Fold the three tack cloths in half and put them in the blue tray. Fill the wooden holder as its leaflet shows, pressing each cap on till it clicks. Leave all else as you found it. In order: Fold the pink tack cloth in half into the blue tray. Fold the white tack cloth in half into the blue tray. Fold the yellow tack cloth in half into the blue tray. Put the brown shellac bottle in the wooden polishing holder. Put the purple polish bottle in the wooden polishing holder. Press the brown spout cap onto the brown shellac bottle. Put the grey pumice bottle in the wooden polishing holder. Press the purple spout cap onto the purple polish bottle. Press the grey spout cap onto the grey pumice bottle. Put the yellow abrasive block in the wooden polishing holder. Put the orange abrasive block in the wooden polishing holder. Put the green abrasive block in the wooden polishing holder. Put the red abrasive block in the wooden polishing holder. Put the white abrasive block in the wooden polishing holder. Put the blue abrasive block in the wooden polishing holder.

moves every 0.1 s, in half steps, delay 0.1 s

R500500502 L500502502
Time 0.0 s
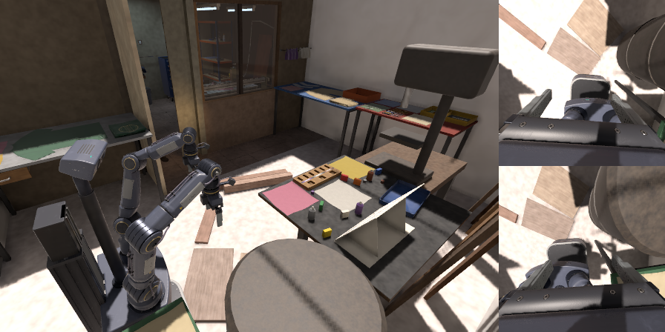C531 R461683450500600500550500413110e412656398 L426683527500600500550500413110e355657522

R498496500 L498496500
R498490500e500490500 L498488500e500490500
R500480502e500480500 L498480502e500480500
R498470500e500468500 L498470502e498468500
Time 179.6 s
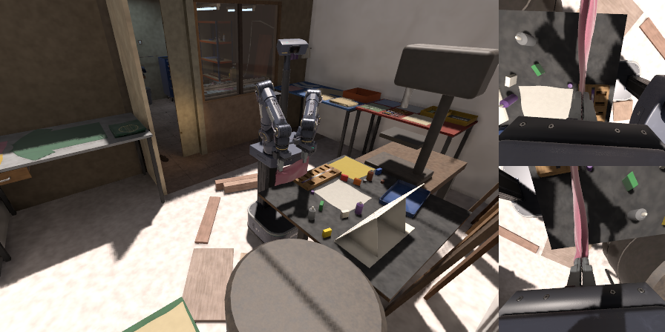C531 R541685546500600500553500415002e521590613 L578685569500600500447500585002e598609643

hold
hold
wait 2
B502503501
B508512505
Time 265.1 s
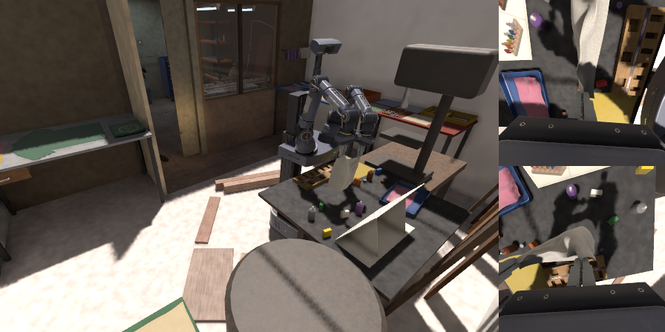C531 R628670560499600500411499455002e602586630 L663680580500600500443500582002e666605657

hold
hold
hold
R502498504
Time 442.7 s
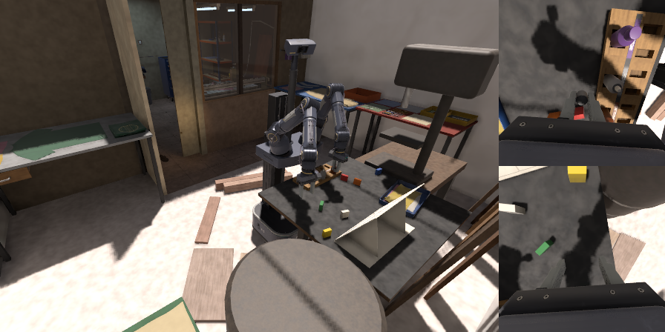C531 R576710523503600491411499455062e583610595 L635712590500600500442500581020e633601649

R528498444494504498500 L485500519
R530498438494504496500 L483500521
R532498434494504496500 L482498525
R532496430492504496500 L482496525
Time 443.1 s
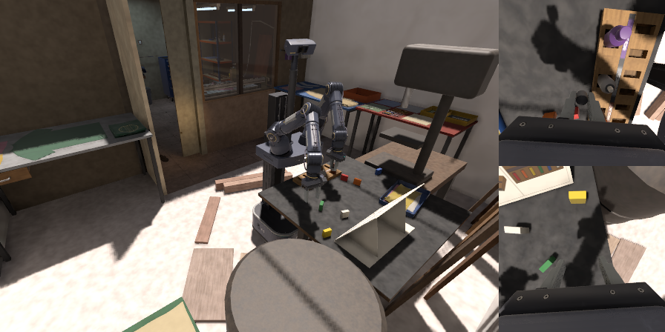C531 R582710509505599487409499458062e584618587 L632712594500600500442501581020e631599651

R535496426492506498500e508556460 L480498527
R537498424492506496500e505562458 L480500527
R537502426492504496500 L480498527
R533506424490504495500 L480498527
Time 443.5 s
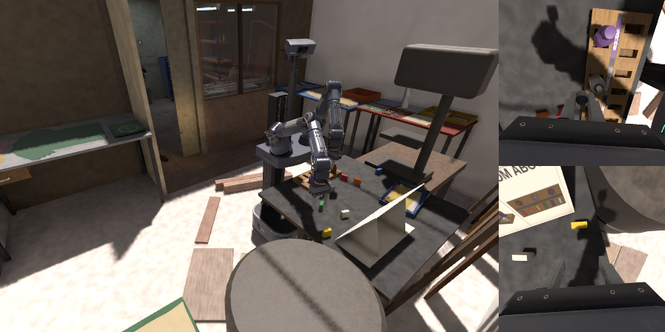C531 R589710495507598483408500461062e585626581 L628712598500600500442501581020e630598654

R533514428492504496500 L478498527
R530522436492504496500 L480500525
R521540455 L482502525
R511554479 L485504521
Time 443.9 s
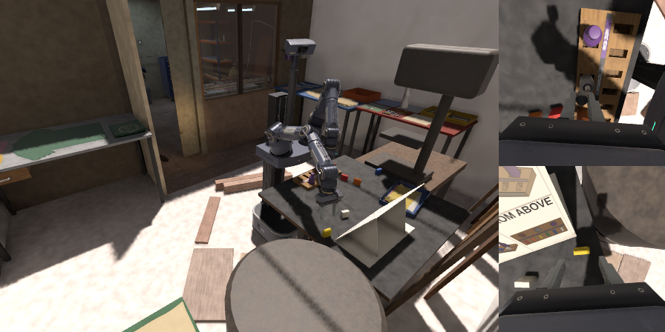C531 R595714480509597478407500464062e581642571 L624712603500600500442501581020e628596657

R504558494 L491510513
R502552502 L498516508
R500532504498502500500 L500512504
hold
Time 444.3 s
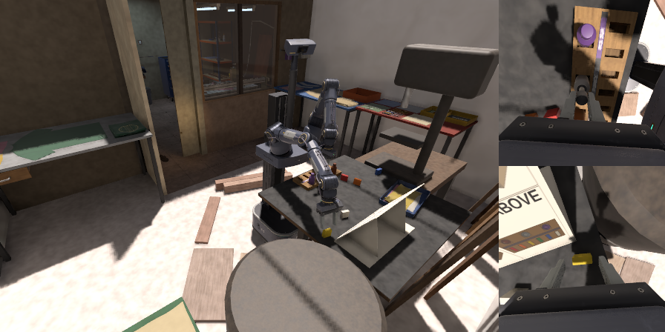C531 R596726478509597477407500464062e580651568 L622715605500600500442500581020e627596656

hold
hold
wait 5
R500502504 L502504502
R500508504 L502506502
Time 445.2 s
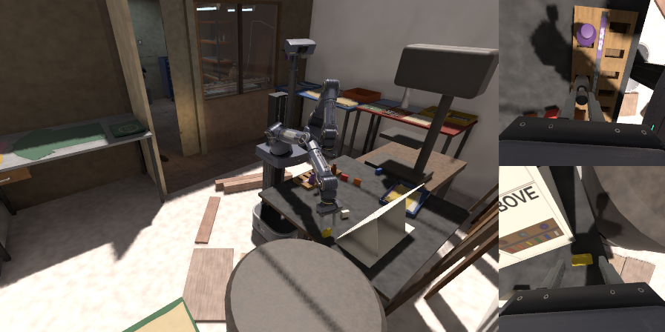C531 R596726478509597477406500465062e580651568 L622715605500600500442500581020e627596656

R502514504 L500508502
R500514502500500500497 L500508502
R500512502 L500508502
R500512502 L500508502
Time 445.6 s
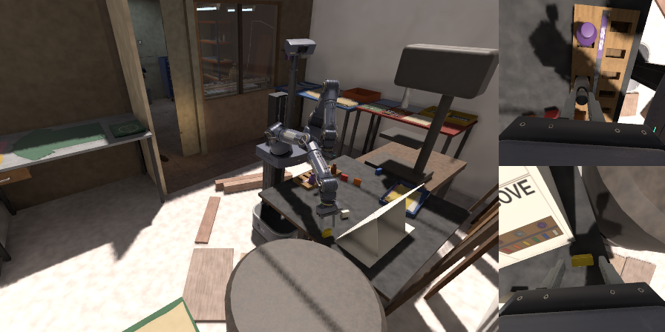C531 R596729478509597477406500465062e580653567 L622717605500600500442500581020e627597654

R502512504 L500508504
R500512504 L502508504
R500512504 L502508502
R500512502 L500508502
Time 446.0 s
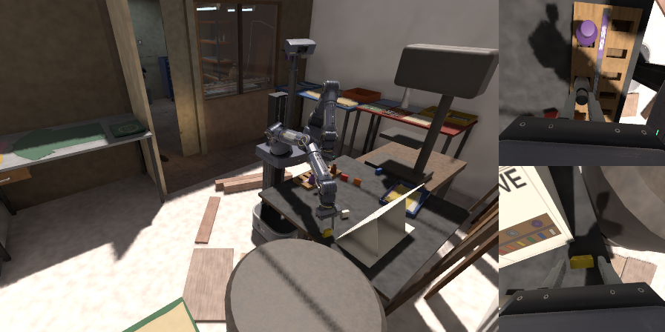C531 R596732478509597477406500465059e580655567 L622719605500600500442500581020e627598653

R502514502 L500508502
R500512502 L500508502
R500506504
hold
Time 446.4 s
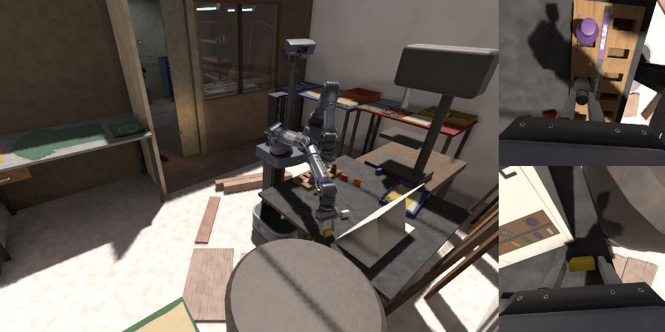C531 R596736478509597477406500465059e580657567 L622721605500600500442500581020e626599652

hold
hold
R500496502500500500479 L500502504
L500504504
L500506504
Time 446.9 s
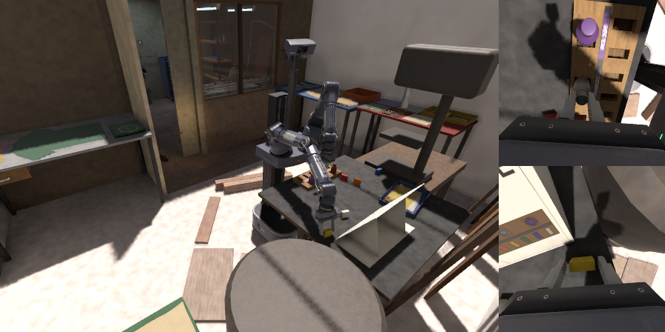C531 R596735478509597477406500465059e580657567 L622721605500600499442501581020e626599652

L500508504
L502510502
L502512502
R500498504500500500495 L502514504
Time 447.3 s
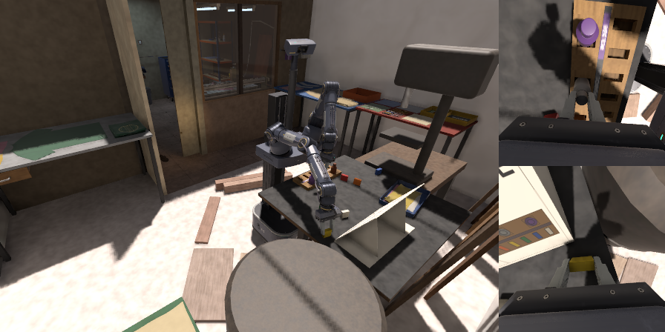C531 R596735478509597477406500465043e580657567 L622721605500600500442500581021e626599652

L502514504
L502516504
hold
L502512504
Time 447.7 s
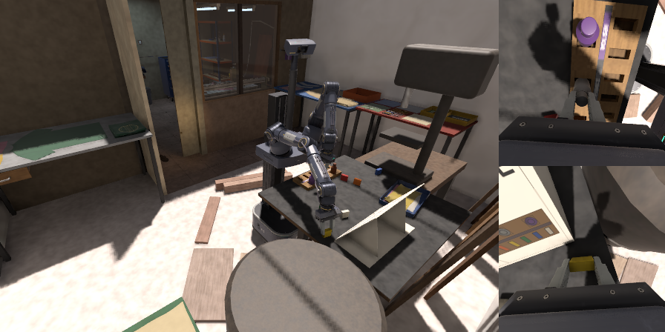C531 R596735478509597477406500465042e580657567 L622722605500600499442501582021e626599651

hold
hold
R500498502
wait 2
L502506504
L502500504500500500510
hold
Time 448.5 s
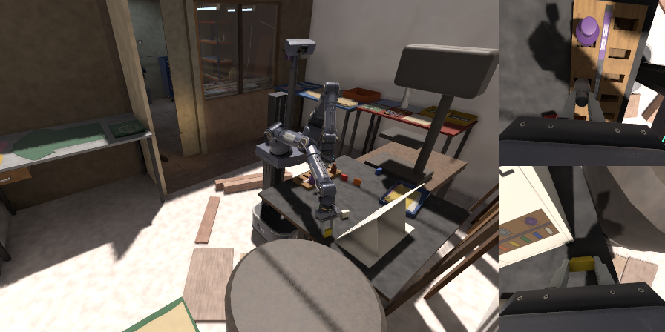C531 R596735478509597477406500465042e580657567 L622722605500600499442501581020e626599651

hold
L500500502
hold
hold
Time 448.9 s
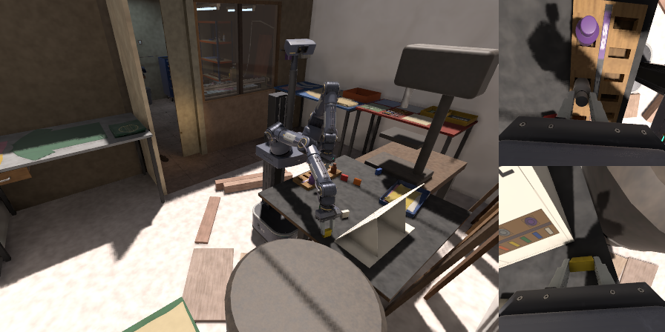C531 R596735478509597477406500465042e580657567 L622722605500600500442500582030e626599651

L500496502
L500486502
L500474502
L502468504
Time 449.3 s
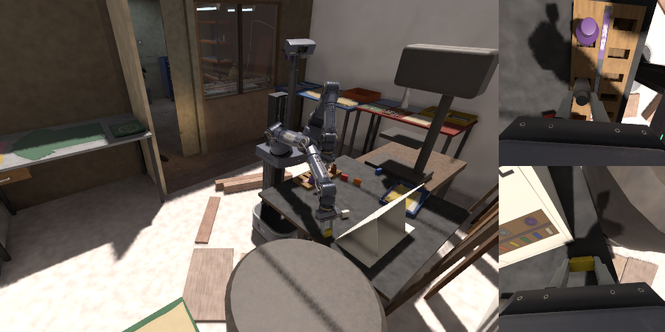C531 R596735478509597477406500465042e580657567 L622720605500600499442501581030e627598653

L502470504
L500482504
hold
hold
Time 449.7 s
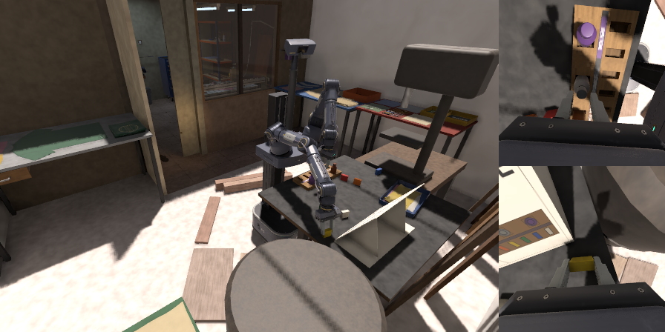C531 R596735478509597477406500465042e580657567 L622716605500600499442501581030e627596656

hold
hold
L502500502500500500470
hold
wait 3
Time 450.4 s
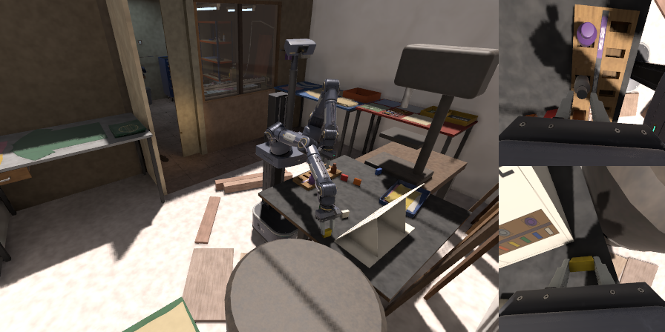C531 R596735478509597477406500465042e580657567 L623716605500600500442500581021e627596655

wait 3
L500498502
hold
hold
L500502504
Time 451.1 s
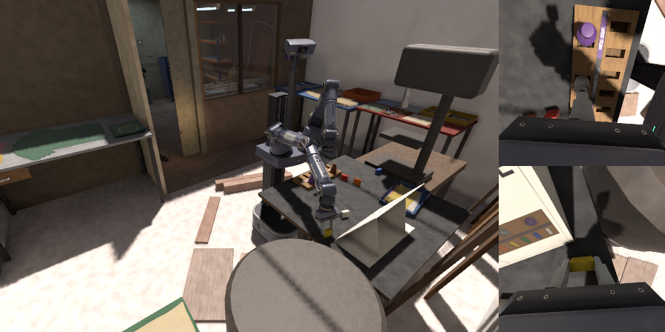C531 R596735478509597477406500465042e580657567 L622716605500600500442500581000e627596656

L500504504e492504496
L500506502
L500506502
L502506502
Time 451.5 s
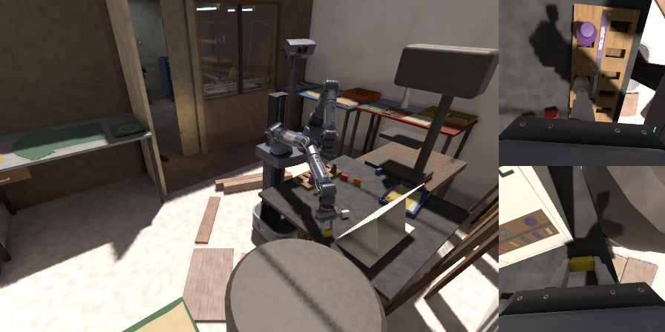C531 R596735478509597477406500465042e580657567 L622717605500600500442500582000e626597655

L500506502
L500508502
L500510502
L502512504
L502516504
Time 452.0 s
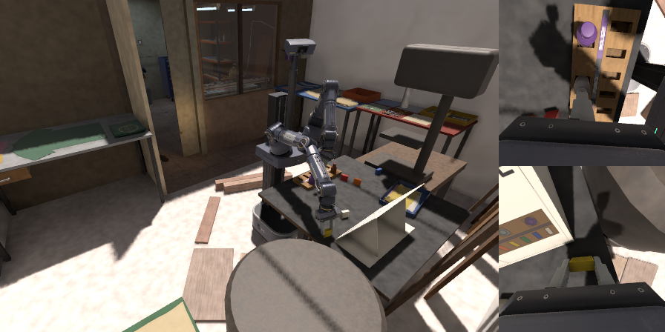C531 R596735478509597477406500465042e580657567 L622717605500600499442501581000e626597654

L502518504
L502518502
hold
hold
L502512502
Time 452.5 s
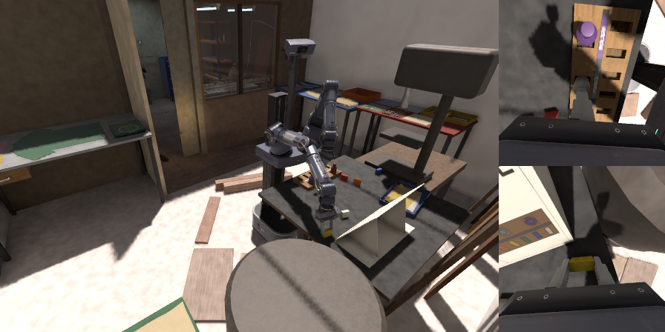C531 R596735478509597477406500465042e580657566 L622717605500600500442500582000e626597654

L502504504
L502496504
L500490504500500500532
L500490502
hold
